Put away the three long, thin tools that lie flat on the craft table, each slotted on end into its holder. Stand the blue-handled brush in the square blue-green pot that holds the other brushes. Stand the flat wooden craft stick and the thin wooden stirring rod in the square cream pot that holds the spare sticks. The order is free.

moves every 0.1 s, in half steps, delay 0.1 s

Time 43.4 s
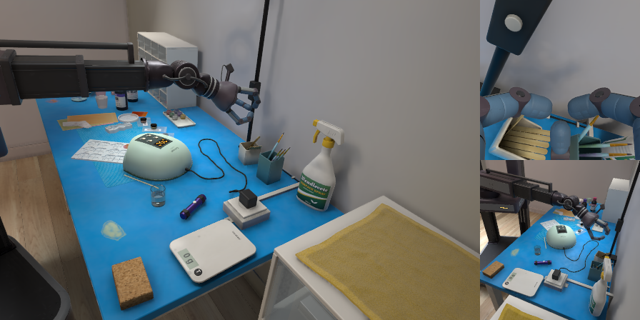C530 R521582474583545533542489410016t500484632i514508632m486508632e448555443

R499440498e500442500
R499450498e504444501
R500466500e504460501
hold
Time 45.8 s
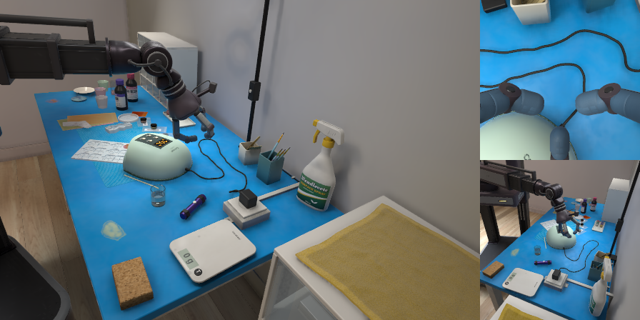C530 R484596446546587518483528406031t500476632i521511632m480511632e433542426

R441524454503534532500
R441522454501534533500
R439520453501534531500
R441518453499534532500
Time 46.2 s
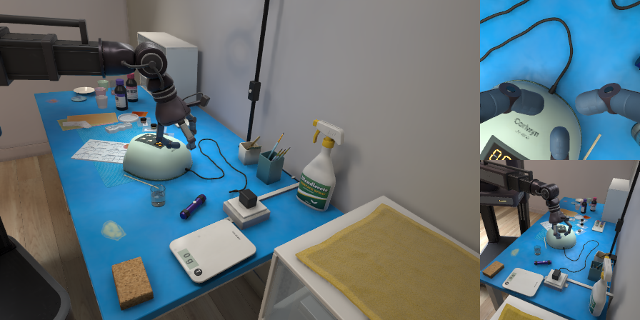C530 R474600438531594512460525412031t500476632i521511632m480511632e431542422

R441516453496536530500
R441514454496536530500
R442510456496534528500
R444506458495532526500
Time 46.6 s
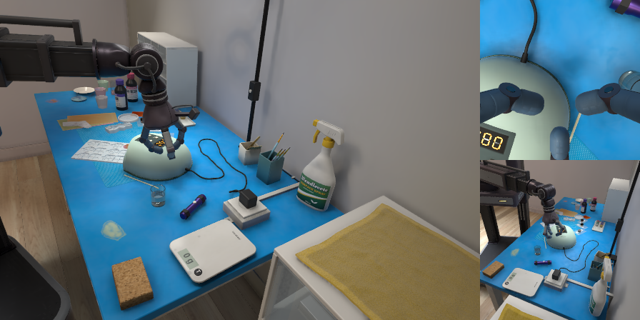C530 R465603431518598507442516420031t500476632i521511632m480511632e430542419

R452504462494530523500
R459502466493526521500
R468502476494518516500
R479502483495512512500
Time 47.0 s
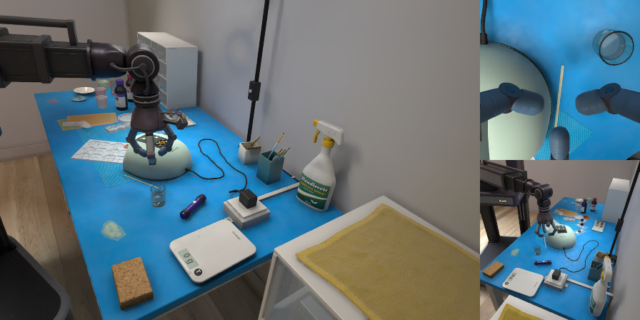C530 R455604423504600501426504433031t500476632i521511632m480511632e429542416

R487500491
R495500495499504502500
hold
hold
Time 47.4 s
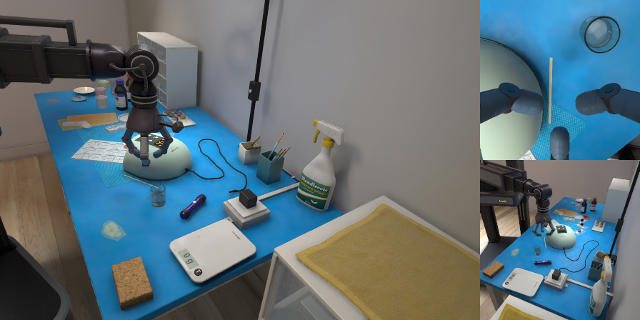C530 R453604422500600500423500436031t500476632i521511632m480511632e429542415

hold
R500500500500504500500
R500500500500506500500
R500500500502508499500
hold
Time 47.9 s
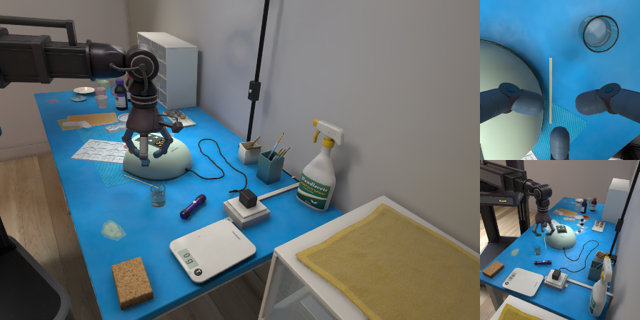C530 R453604422500600500422500438031t500476632i521511632m480511632e429542415

R500500500500504500500
R500500500500502500500
hold
hold
R500504500
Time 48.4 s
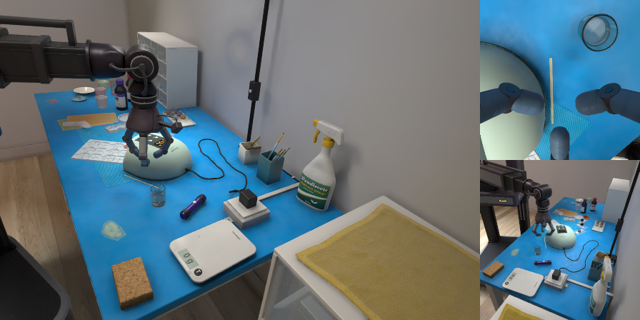C530 R453604422500600500420500440031t500476632i521511632m480511632e429542415

R500516500e500516500
R500534500e501534502
R500552500e501548502
R500566500e501556502
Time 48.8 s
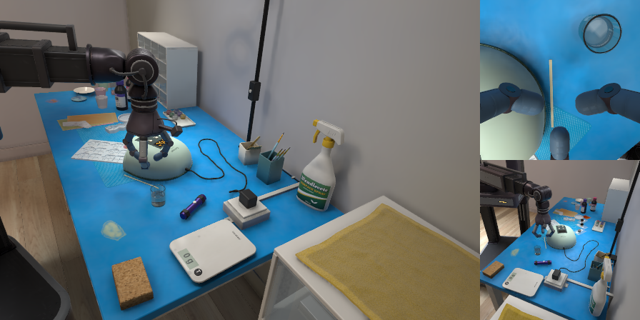C530 R453607422500600500420500440031t500476632i521511632m480511632e429544415

R500570500e500558500
R500572500e500558500
R500570500e500558500
R500566500e500558500
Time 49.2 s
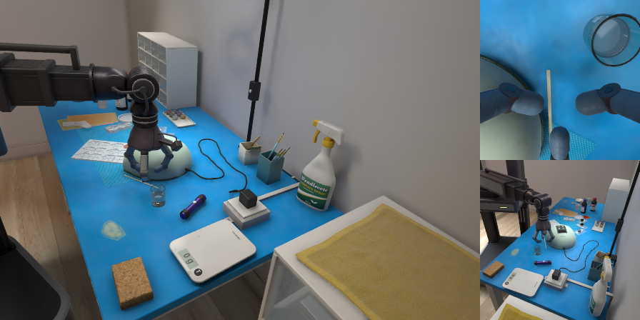C530 R453615422500600500420500440031t500476632i521511632m480511632e428554415

R500554500e500554500
hold
hold
hold
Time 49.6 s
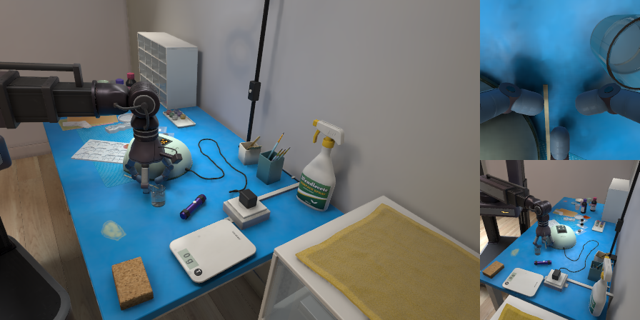C530 R453625422500600500420500440031t500476632i521511632m480511632e429563415

R500500500
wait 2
R500504500
R500510500e500510500
R500516500e500516500
R500514500e500514500
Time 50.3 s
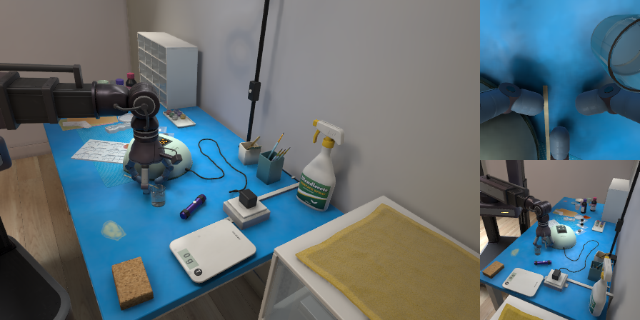C530 R453625422500600500420500440031t500476632i521511632m480511632e429564415

hold
hold
hold
R499500496500502500500t500499502
R497500490i500501501
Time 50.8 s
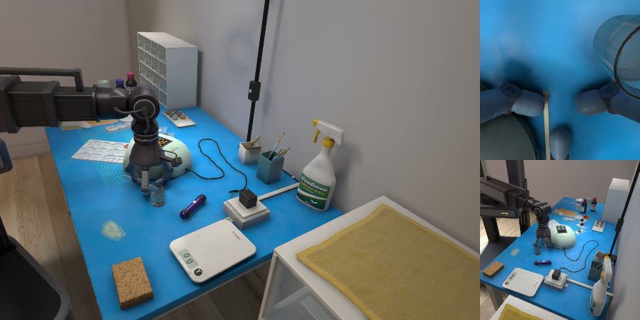C530 R453627422500600500420500440031t500477631i521511632m480511632e429566415

R493500483498496501500m500501501
R490500478498486501500
R485500477499474502500
R486500479501468502500m499502501
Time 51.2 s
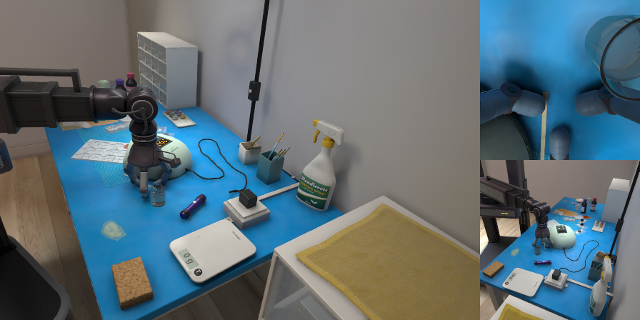C530 R452627420500600500421500438029t500477631i520511632m480511632e428566413

R484500482500468500500t500498503
R487500483500476500500t500497503
R488500487i502501502m499502502
R491500490t500497504
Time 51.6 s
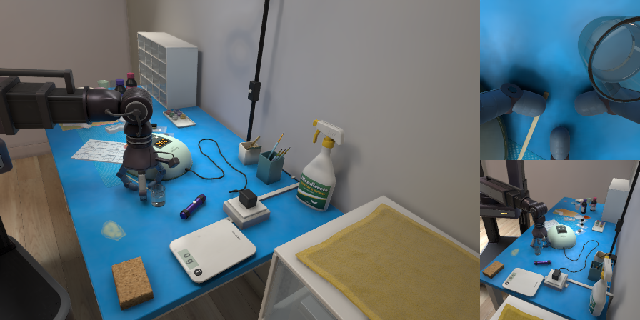C530 R450627417500600500433500426029t500478631i520511632m480511632e425566410

Rt500497504i502502502
Rm498502502
hold
Rt500497504
Ri502503502
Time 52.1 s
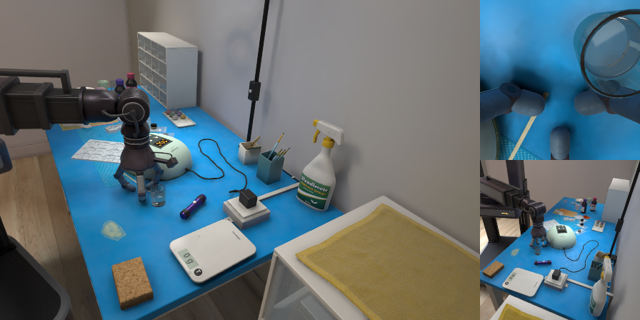C530 R449627416500600501435501424030t500477632i520511632m480511632e424566410

hold
Rt500503502i496499501m504498501
Rt500503501m504498500
Rt500503501i496498500m504498500
Rt500502501i496498500m504498500
Ri496498501m504498501
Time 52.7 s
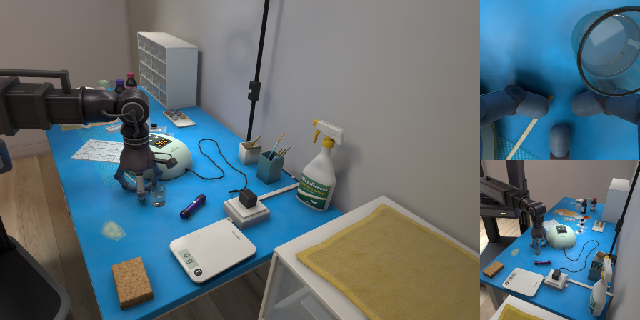C530 R448627416500600500435500424022t500481631i517509632m483509632e424566409

Rt500502502i496499501m504498501
R500500500t500502502i496498501m504498501
Rt500503501i496498500m504498500
Rt500503501i496498500m504498500
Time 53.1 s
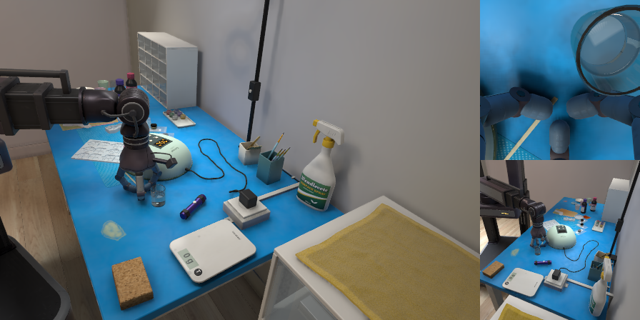C530 R448627416500600500435500424014t500485631i513507632m487507632e424566409

Rt500503501i496498500m504498500
Rt500503502i496498501m504498501
Rt500503502i496498501m504498501
Rt500503501i496498500m504498500
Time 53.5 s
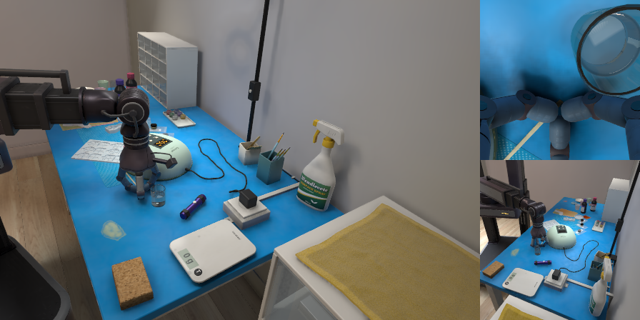C530 R448627416500600500435500424003t500490631i509505632m492505632e424566410

Rt500503501i496498500m504498500
Rt500504501
hold
Rt500501500i497498498m504498498
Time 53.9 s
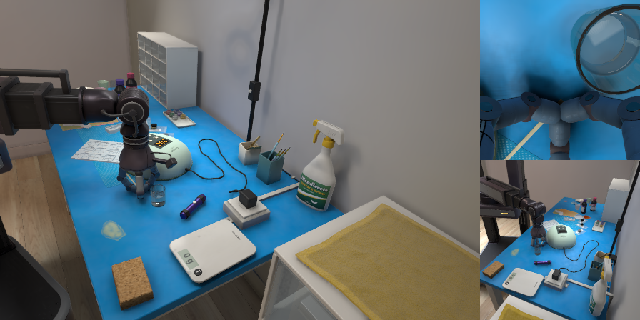C530 R448627416500600500435500424000t500493632i507504633m493504633e424566409

Rt500502498i494496496m506497496
hold
hold
hold
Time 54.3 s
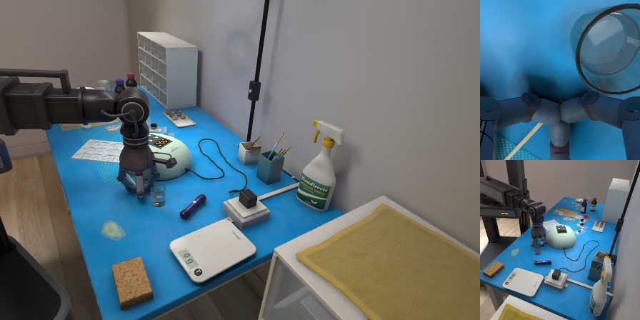C530 R448627416500600500435500424000t500493631i507504632m493503632e424566409

R502496499
R502486499e500486500
R502468499e500468500
R500450500t500503499e500454500
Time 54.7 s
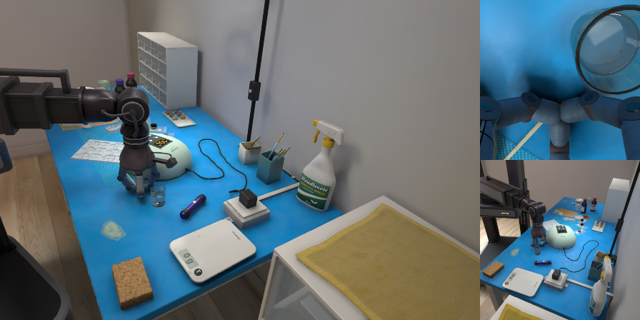C530 R448627416500600500435500424000t500493632i507504633m493503633e424565409

R500434500m506497496e500444500
R500430500e500442500
R500428500e500442500
R500430500e500442500
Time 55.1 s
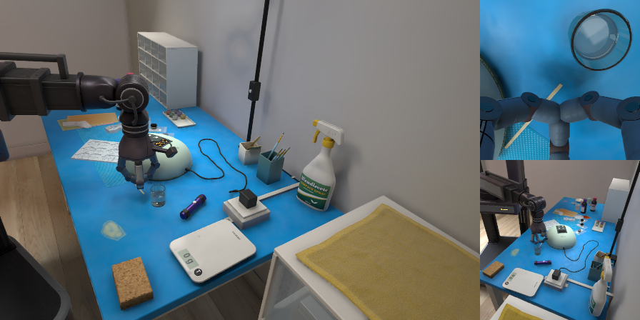C530 R448618416500600500435500424000t500493632i507504633m493503633e424556409

R500428500e500442500
R500430500i495497497m505498497e500442500
R500438500t500501499i496498497m504498497e500442500
R500452500e500452500
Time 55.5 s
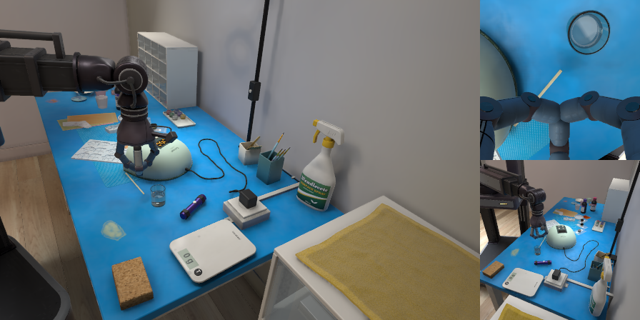C530 R448609416500600500435500424000t500493632i507504633m493503633e424546409

Ri496498497
Rt500502499
hold
hold
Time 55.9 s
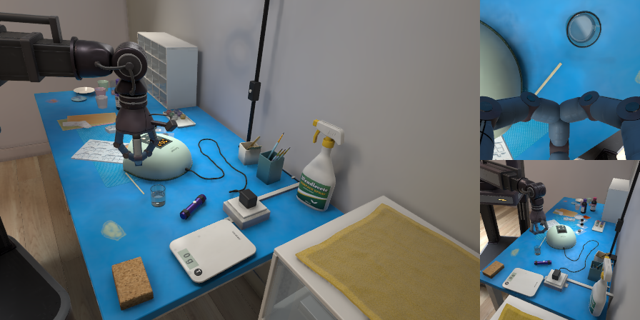C530 R448602416500600500435500424000t500492632i507504633m493503633e424540409

R497500503500506500500t500501499i497499498m504499498
R495500504500512500500t500497500i501501499m499501499
R493500506500518500500t500492500i507504499m493504499
R491500507500520500500t500490501i509505500m491506500
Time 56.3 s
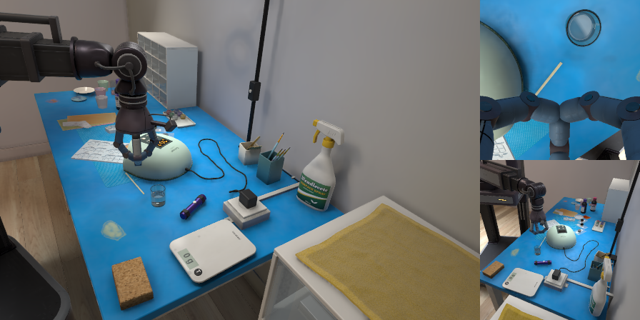C530 R448602416500600500433500426000t500491632i507504633m493503633e424540410

R493500506500516500500
R493500506500512500500
Rt500499500m498501500
R499500502500504500500
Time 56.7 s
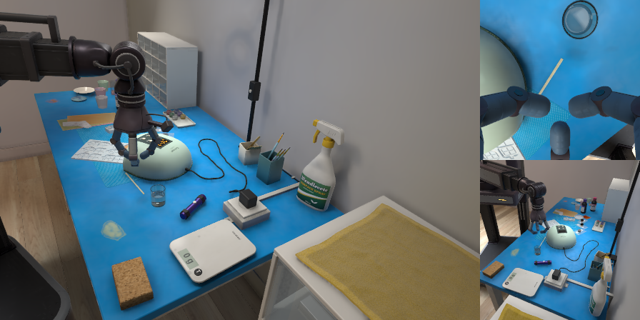C530 R447602417500600500426500433020t500482633i515509633m485509633e423540411

hold
hold
hold
R500504500
